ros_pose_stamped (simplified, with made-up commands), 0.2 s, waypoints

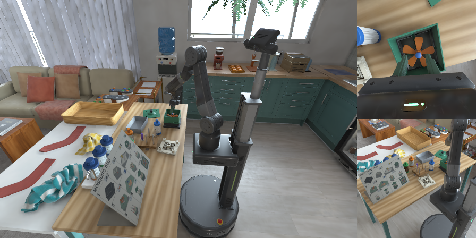R 357 -318 138, 19 -5 -98, -23 -97 0, 43. Base. Camera 203 939 876, 7 -84 -55, -100 -8 0
pose: {position: {x: 0.3569, y: -0.3176, z: 0.1382}, orientation: {x: 0.988, y: -0.116, z: 0.097, w: 0.012}}
gripper: {position: 0.0431}
base: {forward: 0.0000, left: 0.0000, turn_left: 0.000}

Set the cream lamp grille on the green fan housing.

pose: {position: {x: 0.3557, y: -0.2960, z: 0.1554}, orientation: {x: 0.990, y: -0.070, z: 0.120, w: 0.007}}
gripper: {position: 0.0519}
base: {forward: 0.0003, left: -0.0004, turn_left: 0.000}
